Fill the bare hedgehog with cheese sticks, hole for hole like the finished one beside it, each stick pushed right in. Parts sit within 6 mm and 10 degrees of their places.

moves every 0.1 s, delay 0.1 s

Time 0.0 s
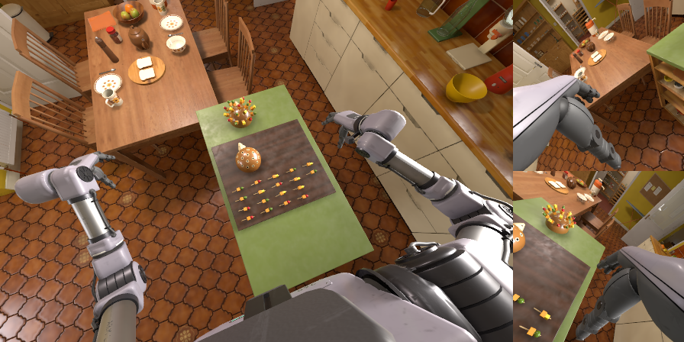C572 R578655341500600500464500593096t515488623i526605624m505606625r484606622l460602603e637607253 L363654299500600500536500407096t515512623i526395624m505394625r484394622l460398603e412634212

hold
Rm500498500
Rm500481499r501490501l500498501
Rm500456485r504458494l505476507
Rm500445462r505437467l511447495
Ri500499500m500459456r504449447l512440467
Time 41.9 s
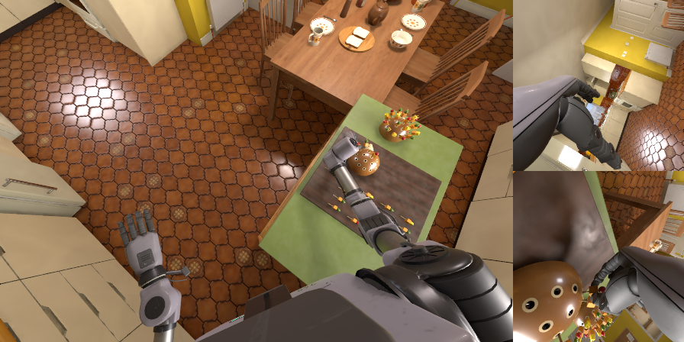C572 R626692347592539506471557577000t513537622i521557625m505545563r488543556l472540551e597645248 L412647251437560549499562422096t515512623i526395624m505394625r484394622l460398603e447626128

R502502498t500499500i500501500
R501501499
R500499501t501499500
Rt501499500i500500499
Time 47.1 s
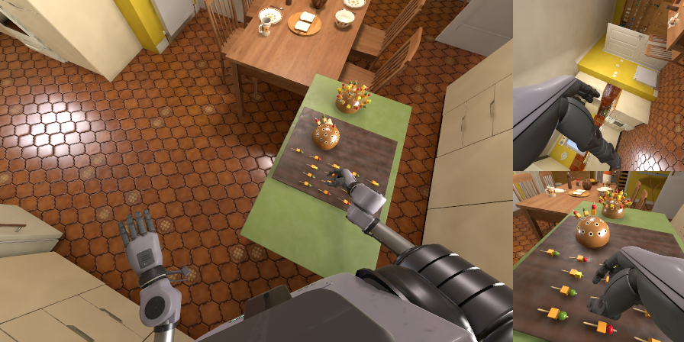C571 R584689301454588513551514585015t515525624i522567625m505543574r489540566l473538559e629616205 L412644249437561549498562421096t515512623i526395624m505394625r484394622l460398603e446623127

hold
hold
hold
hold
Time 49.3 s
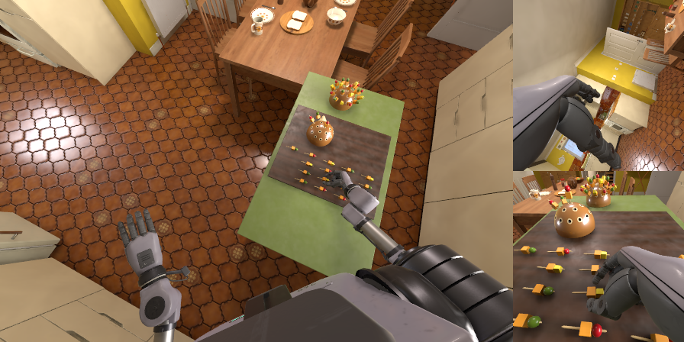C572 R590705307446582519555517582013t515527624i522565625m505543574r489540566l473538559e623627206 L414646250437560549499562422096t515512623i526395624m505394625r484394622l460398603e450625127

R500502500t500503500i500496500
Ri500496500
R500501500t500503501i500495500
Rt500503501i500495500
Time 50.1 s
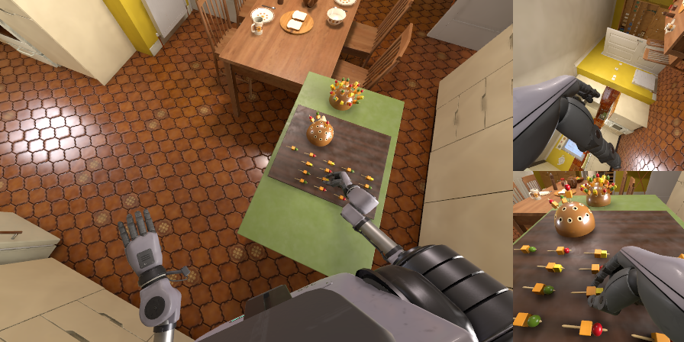C572 R590704307446582519555517582004t515531624i521557626m505544574r489540566l473538559e624627206 L414646249437561549499562422096t515512623i526395624m505394625r484394622l460398603e450625127

R504480509500494493500m500500497r500500497
R507476514501491490500t504520493i498481491m500500497r500500497l500500498
R507474518502489488500t505520493i498480491m500500497l500500498
R507474521502488486500m500500497r500500497l500500498
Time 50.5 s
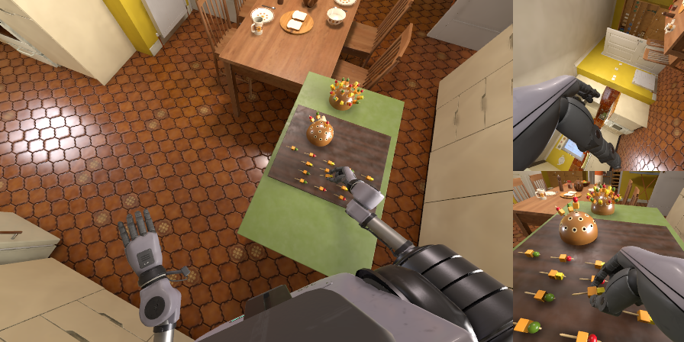C572 R592695311454588515548510587002t513533624i521556625m505544569r489541561l473538556e633619214 L414646249437561549499562422096t515512623i526395624m505394625r484394622l460398603e450625127

R506474524502488486500t505521493i498479491m500500497r500501497l500501498
R506475527502488486500t506522492i498479490m500500497l500501498
R506476530503487485500m500500497r500501497l500501498
R505478533503487486500t506523491i498478489m500500497r500501498l500501498
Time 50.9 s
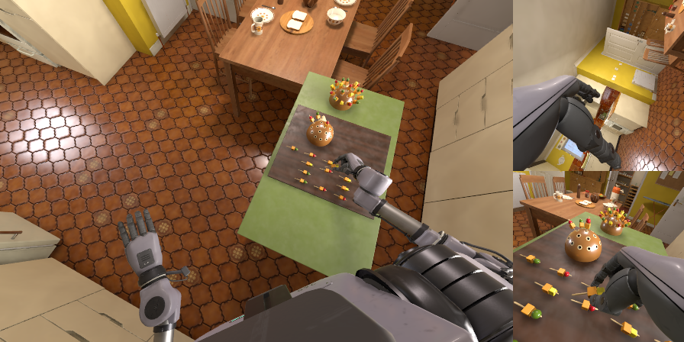C572 R596685322472595511532498595002t513533624i521556625m505544566r488541558l473539553e639612227 L414646249437561549499562422096t515512623i526395624m505394625r484394622l460398603e450625127

R504481533503488486500t506524491i498477488m500501498
R504483534504488486500t506525490i498475487r500501499l500501499
R504485536505488486500t507525490m500501499
R503489538505488486500
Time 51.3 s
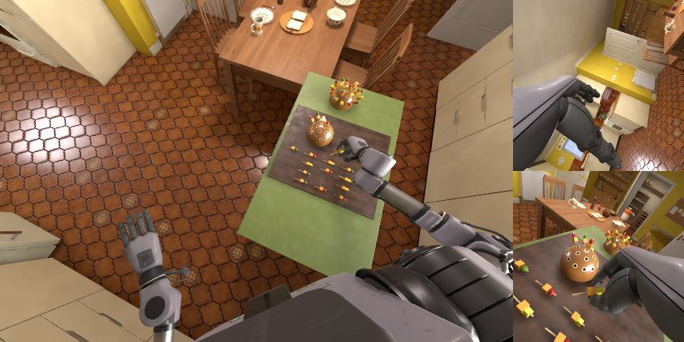C572 R598677337490599512512489599002t513533624i521556625m505544563r488543556l472540551e637615236 L414646249437560549499562422096t515512623i526395624m505394625r484394622l460398603e450625127

R502492538505488486500
R501495539505487486500
R501498540505487486500
R500502540506487486500
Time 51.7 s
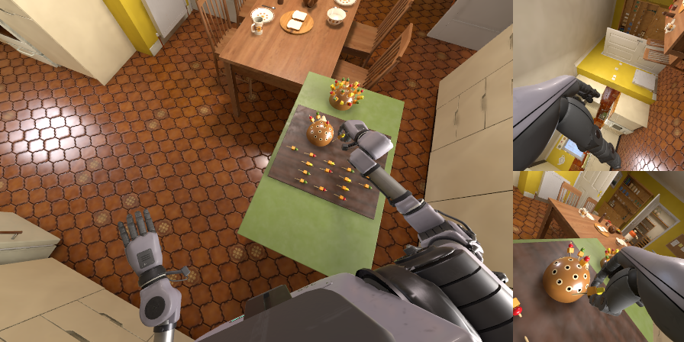C572 R600673354508598519490482598002t513533624i521556625m505545563r488543556l472540551e624628245 L414646249437560549499562422096t515512623i526395624m505394625r484394622l460398603e450625127

R498505539506487486500
R497508537505487486500
R495509534505487486500
R494510527504488487500
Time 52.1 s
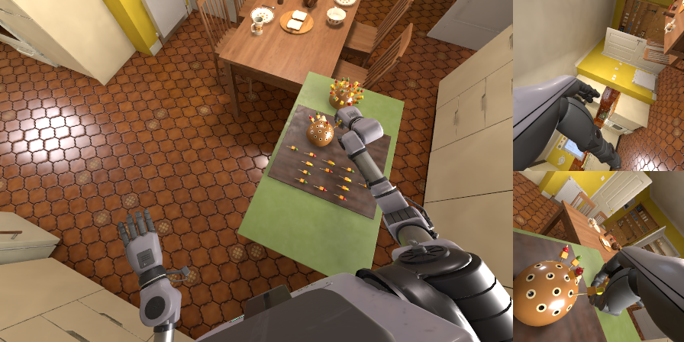C572 R599676372522593529467479592002t513533624i521556625m505545563r488543556l472540551e609636257 L414646250437560549499562422096t515512623i526395624m505394625r484394622l460398603e450625127

R494509521504490489500
R497505512503494493500
hold
hold
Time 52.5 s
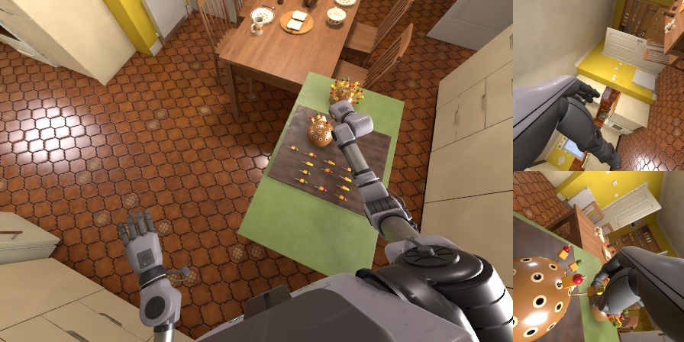C572 R598678380530588537454480586002t513533624i521556625m505545563r488543556l472540551e602638261 L414646250437560549499562422096t515512623i526395624m505394625r484394622l460398603e450625127

Rt508526489
R500500500500500501500
R499500501502502503500
R499501501504504506500
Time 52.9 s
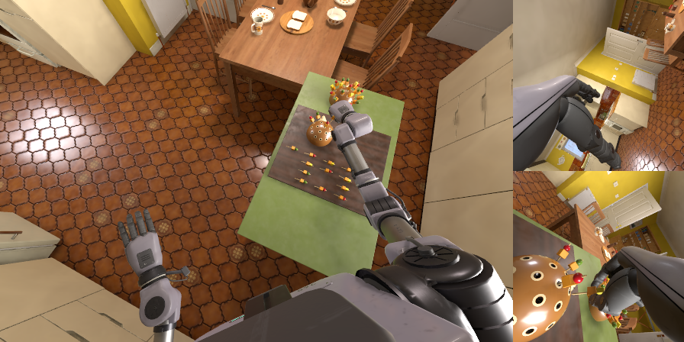C572 R598678380529588537454479586002t514533624i521556625m505545563r488543556l472540551e602638261 L414646250437560549499562422096t515512623i526395624m505394625r484394622l460398603e450625127

R498503499503503504500
R498504499
R498505499
R498505498
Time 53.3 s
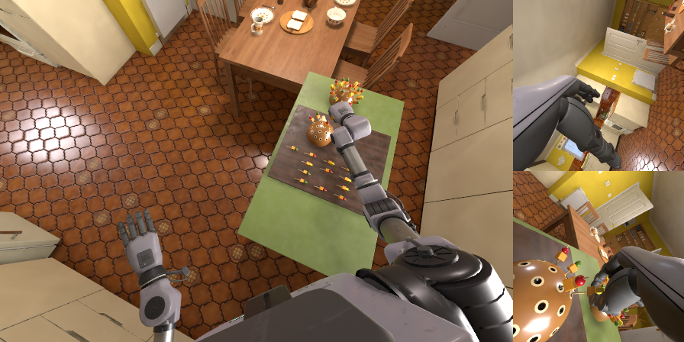C572 R597680380527588539458474587002t515533624i521556625m505545563r488543556l472540551e601639260 L414646250437560549499562422096t515512623i526395624m505394625r484394622l460398603e450625127

R499504498
R499503499500500501500
hold
hold
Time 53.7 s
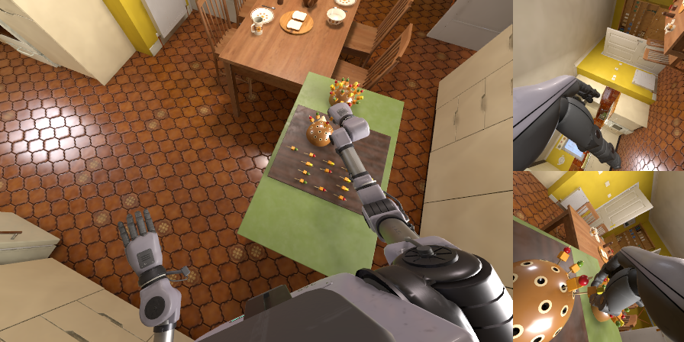C572 R597680379526588540458473587002t514534624i521556625m505545563r488543556l472540551e601639259 L414646250437561549499562422096t515512623i526395624m505394625r484394622l460398603e450625127

R499504498
R498506497
R498508496
R497511495
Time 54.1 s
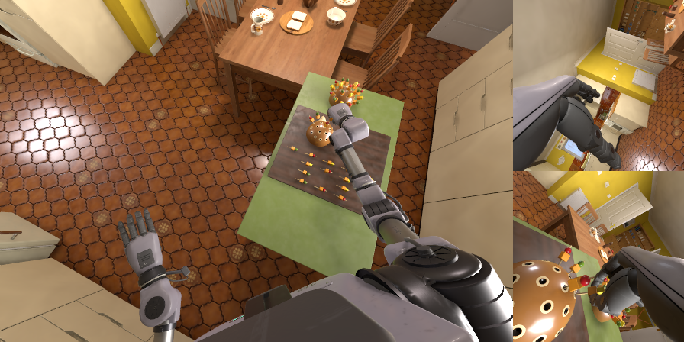C572 R596681379526588540458473587001t513534623i521556625m505545563r488543556l472540551e601640259 L414646250437560549499562422096t515512623i526395624m505394625r484394622l460398603e450625127

R496513493t509524490
R496515492
hold
hold
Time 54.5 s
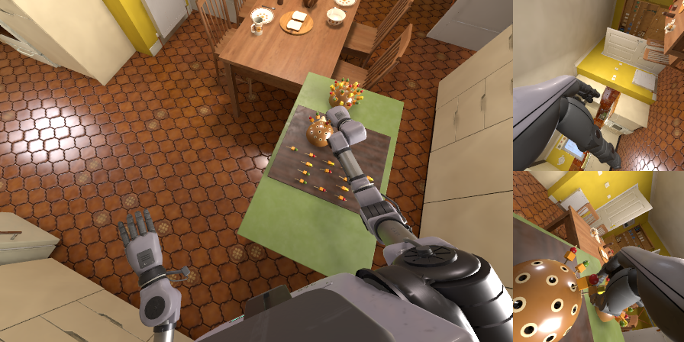C572 R592682376526588541457473586001t513535623i521557625m505545563r488543556l472540551e597639256 L412645247437560548500562422096t515512623i526395624m505394625r484394622l460398603e448623124

hold
R499507496t508518494i499480491
R499504498t503506498i500493497
R499502499t500499500i500501500
R499501500
R500500500t501499500
